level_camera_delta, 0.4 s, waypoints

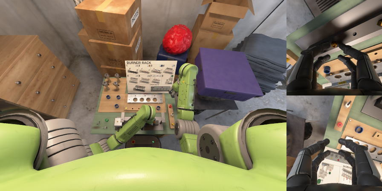R 246 651 359, 0 100 0, -94 0 -35, 22, tips 19 -19 146, 18 19 147, -18 19 147, -18 -19 146. L 34 748 182, 5 99 9, -88 0 47, 21, tips 19 19 146, 18 -18 146, -18 -18 146, -18 18 146. Base. Head 0 62. Camera 806, 0 88 47, 100 0 0

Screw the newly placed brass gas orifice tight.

R500501500500500500499t500501500i500500500m500501500r500500500 L485500499500394500499t500501500i500500500m500500500r500500500 B500500500
